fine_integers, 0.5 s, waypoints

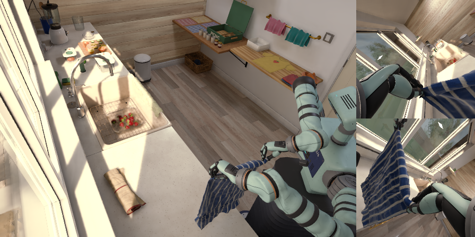R 352 146 1313, 13 -4 -99, 94 -31 14, 0, tips 15 32 106, 18 44 106, 3 39 106. L 573 311 1391, 35 -23 -91, -76 50 -42, 0, tips 11 -31 105, 18 -40 105, 4 -40 106. Base. Camera 683 792 2063, 4 -74 -67, -99 -11 6
35222,14565,131273,24508,17755,1262,0,1454,3191,10630,1845,4382,10604,313,3928,10581,57254,31103,139063,-13719,25338,-5561,0,1133,-3133,10512,1801,-3998,10481,371,-3960,10561,0,0,0

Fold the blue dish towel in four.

36685,10535,127816,24513,17752,1249,0,1517,5864,9486,1574,2820,9945,391,3180,10135,58876,27155,135184,-13711,25351,-5549,0,1486,-5615,9448,1576,-2615,9814,422,-3138,10089,6,-2,-2
